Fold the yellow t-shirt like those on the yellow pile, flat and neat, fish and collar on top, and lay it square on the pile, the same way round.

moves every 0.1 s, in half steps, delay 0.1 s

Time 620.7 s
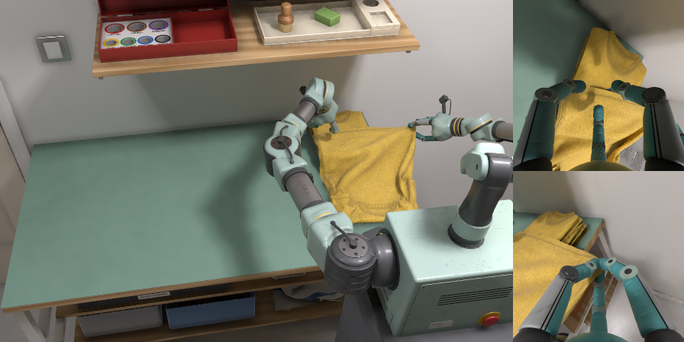C545 R633787595434547559570568523000t500496648i505504648m490507648e697726502 L556776586521585549533447578044t500530647i526485646m474485646e515728492

R512496500
R510496498500502500500
hold
R502496498
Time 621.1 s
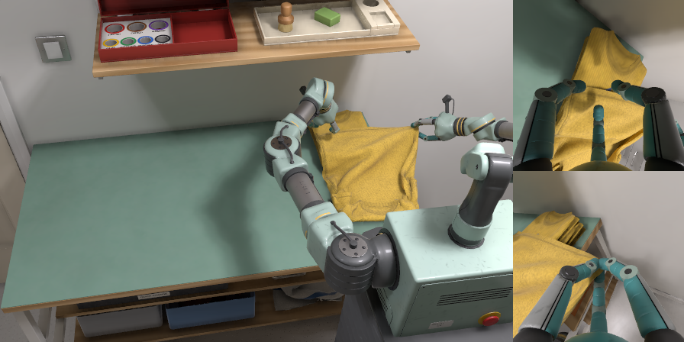C545 R636787596435547559570568522000t500496648i505504648m490507648e697726502 L556776586521585549533447578044t500530647i526485646m474485646e515728492

hold
hold
hold
hold
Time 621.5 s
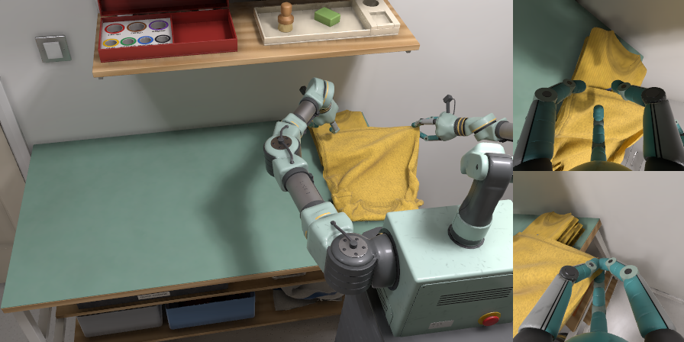C545 R636787596435547559569569522000t500496648i505504648m490507648e698726502 L556776586521585549533447578044t500530647i526485646m474485646e515728492

hold
hold
hold
hold
